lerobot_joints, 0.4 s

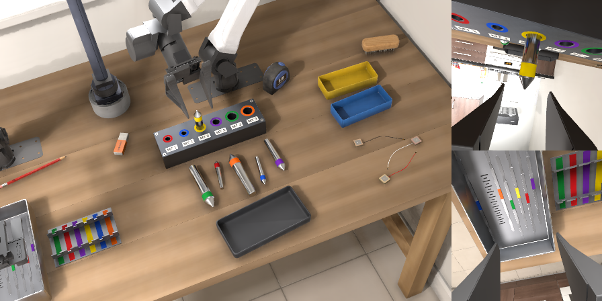R joints 0 22 77 79 89 1, 396 -296 122, 3 2 -100, 2 100 2, 75. L joints 81 -35 143 64 155 80, 215 184 118, 90 8 -43, -8 100 1, 57. Camera 1104 14 1154, -58 14 -80, 35 93 -9
{"right_j1.pos": -0.1, "right_j2.pos": 22.4, "right_j3.pos": 77.2, "right_j4.pos": 78.6, "right_j5.pos": 88.7, "right_j6.pos": 1.1, "right_grip.pos": 100, "left_j1.pos": 81.2, "left_j2.pos": -35.3, "left_j3.pos": 142.9, "left_j4.pos": 64.2, "left_j5.pos": 154.5, "left_j6.pos": 80.3, "left_grip.pos": 76}

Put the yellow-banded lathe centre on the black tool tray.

{"right_j1.pos": -0.1, "right_j2.pos": 22.4, "right_j3.pos": 77.2, "right_j4.pos": 78.6, "right_j5.pos": 88.7, "right_j6.pos": 1.1, "right_grip.pos": 100, "left_j1.pos": 85.4, "left_j2.pos": -30.9, "left_j3.pos": 145.3, "left_j4.pos": 66.1, "left_j5.pos": 155.9, "left_j6.pos": 89.8, "left_grip.pos": 76}
